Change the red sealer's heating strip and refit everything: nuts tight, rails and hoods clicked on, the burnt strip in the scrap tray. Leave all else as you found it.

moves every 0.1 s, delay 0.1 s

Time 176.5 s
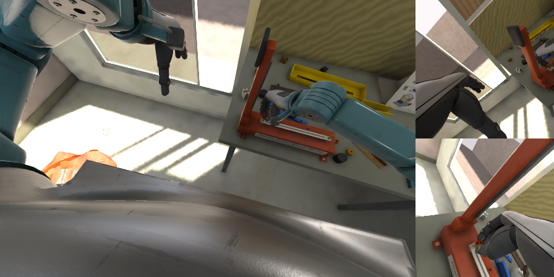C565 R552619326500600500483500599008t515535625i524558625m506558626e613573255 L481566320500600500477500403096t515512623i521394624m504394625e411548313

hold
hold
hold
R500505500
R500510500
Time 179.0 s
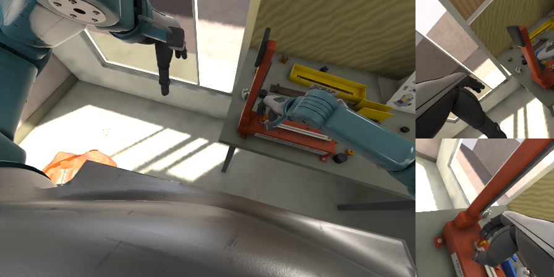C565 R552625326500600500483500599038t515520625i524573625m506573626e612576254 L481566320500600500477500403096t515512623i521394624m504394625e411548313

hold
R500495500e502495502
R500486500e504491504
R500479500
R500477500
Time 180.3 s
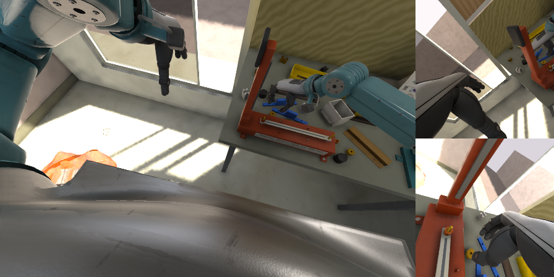C565 R566623340500600499445501583038t515520625i524573625m506573626e615567258 L481566320500600500477500403096t515512623i521394624m504394625e411548313

R504525504501483500500
R501517501501487500500
R500509500501492500500
hold
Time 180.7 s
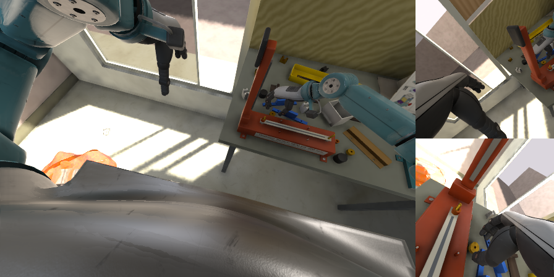C565 R568633342499600500428499569038t515520625i524573625m506573626e611570261 L481566320500600500477500403096t515512623i521394624m504394625e411548313

hold
hold
hold
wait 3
R500509499499500499500t500507500i500495500m500494500
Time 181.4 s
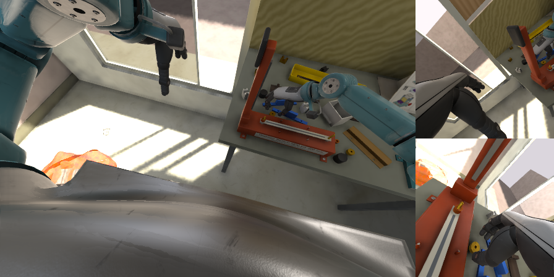C565 R568633342499600501427499568038t515520625i524573625m506573626e610571261 L481566320500600500477500403096t515512623i521394624m504394625e411548313

R500516499
R499516499i500495500m500494500
R499510499t500505500i500495500m500494500
Rt500505500i500495500m500494500
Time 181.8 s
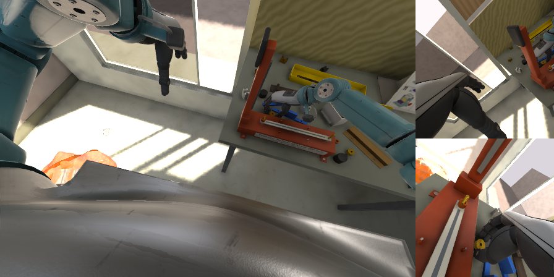C565 R568638342500600500427500568026t515527625i524568625m506567626e609573262 L481566320500600500477500403096t515512623i521394624m504394625e411548313

Rt500505500i500495500m500494500
Rt500500499i500495500m500498499
Rt500500499i500495500m500499499
Rt500503499i499499500m500497499
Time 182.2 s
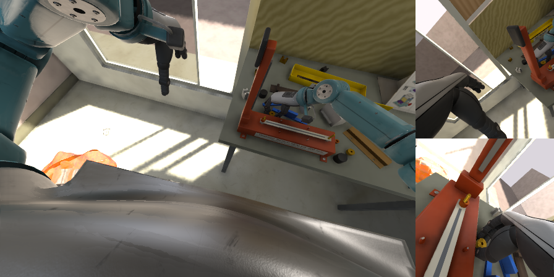C565 R568639341500600500427500568020t515528625i524562626m507563626e608573261 L481566320500600500477500403096t515512623i521394624m504394625e411548313

Rt501509498i499499499m500496499
hold
Rt501508499
hold
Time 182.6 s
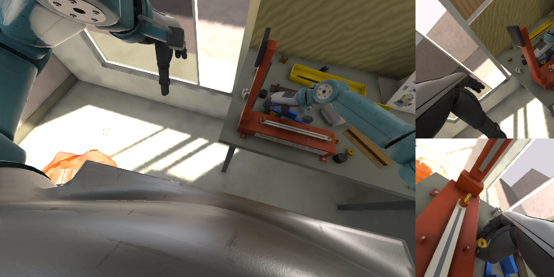C565 R568639341500600500427500568018t515529624i524563625m507563626e608573261 L481566320500600500477500403096t515512623i521394624m504394625e411548313

Rt500506499
R500496501
R500490500500501500500t500507498i500497499
R499477499500508500500
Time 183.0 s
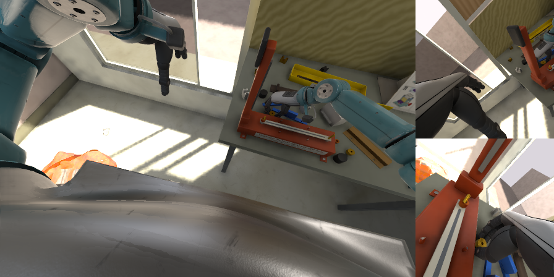C565 R568638342500600500427500568018t516530625i524563625m507563626e608573261 L481566320500600500477500403096t515512623i521394624m504394625e411548313

R497465498500516500500e517482494
R493457493500520500500m500496498
R487456488500520500500t499508498m500495498
R478464479500520500500
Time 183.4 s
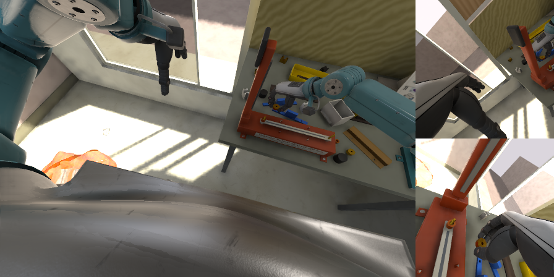C565 R566622339501600500444501583018t515530625i524562625m507563626e614566259 L481566320500600500477500403096t515512623i521394624m504394625e411548313

R472475473499520500500
R472490473499520501500t500508498
R477501478500519501500
R485506486500515501500
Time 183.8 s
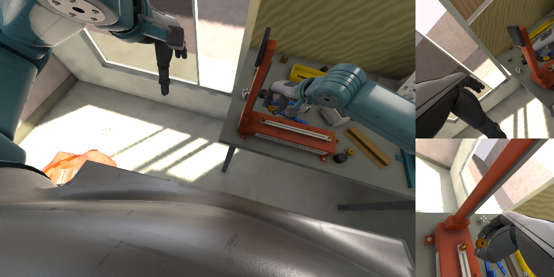C565 R555614329501600499470501595018t515530624i524562625m507563626e617566257 L481566320500600500477500403096t515512623i521394624m504394625e411548314

R493506494500510500500
R498504499500505500500
hold
hold
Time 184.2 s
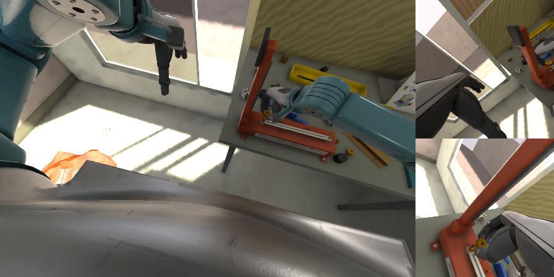C565 R552616326500600500483500598018t515530624i524562625m507563626e614570257 L481566320500600500477500403096t515512623i521394624m504394625e411548313

hold
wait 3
Re497506498
Re492518494
Re487527490
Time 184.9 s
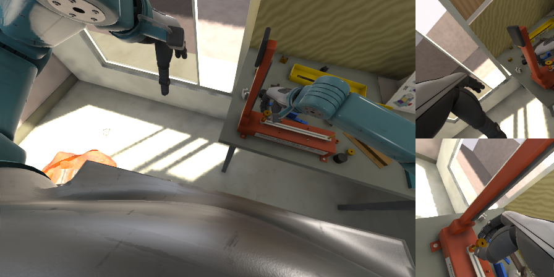C565 R552616326500600500482500598018t515530624i524562625m507563626e614571256 L481566320500600500477500403096t515512623i521394624m504394625e411548313

Re483531489
R500500500e480531490
Re478530490
Re475529490
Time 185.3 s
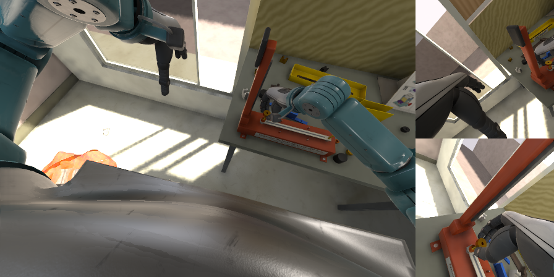C565 R552616326500600500482500598018t515530624i524562625m507563626e607583252 L481566320500600500477500403096t515512623i521394624m504394625e411548313

Re472528491
Re469526491
Re475519494
hold
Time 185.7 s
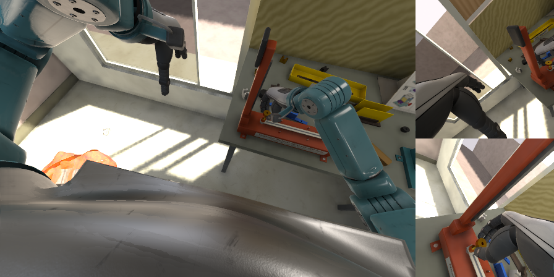C565 R552616326500600500482500598018t515530624i524562625m507563626e596595248 L481566320500600500477500403096t515512623i521394624m504394625e411548313

hold
hold
hold
R499501498500501500500
R499502497
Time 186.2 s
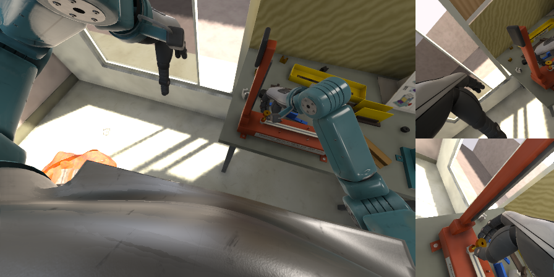C565 R552616326500600500482500598018t515530624i524562625m507563626e593597247 L481566320500600500477500403096t515512623i521394624m504394625e411548313

R500503498t501508498
R500503500
R500504500
R500504500
